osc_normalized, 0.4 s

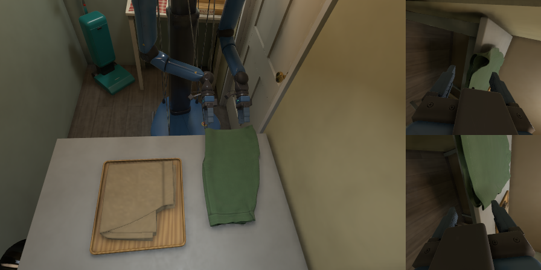R 437 -23 26, 83 -19 -52, 51 -12 85, 76. L 483 157 26, 83 -18 -53, 51 -11 85, 77. Base. Camera 1063 -387 937, -50 27 -82, 34 93 10

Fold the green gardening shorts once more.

[0.214, -0.038, -0.083, -0.007, -0.036, -0.003, -0.68, 0.215, -0.038, -0.080, -0.006, -0.036, -0.010, -0.63, 0.000, 0.000, 0.000]
